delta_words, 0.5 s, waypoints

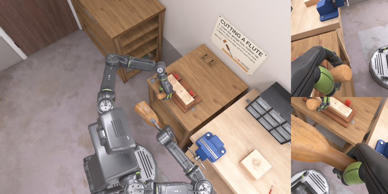R 60 1250 332, -39 92 -1, 71 30 64, 0, tips 13 49 119, 21 42 122, 6 35 117, -11 44 118, -27 46 108. L 81 1302 602, -29 95 -14, -77 -14 62, 28, tips -3 -26 121, 23 -66 125, 6 -72 125, -10 -43 56, -22 -41 51. Base. Camera 2278, -2 91 42, 100 2 0

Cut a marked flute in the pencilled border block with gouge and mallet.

R right 3 away 4 tipaway 1 cw 1 tipleft 1t510529483i496470477m500500500r500500500l500500500 L left 1 away 2 tipaway 0 close 15t520451476i497522491m499528487r500500500l501501501 B500500500
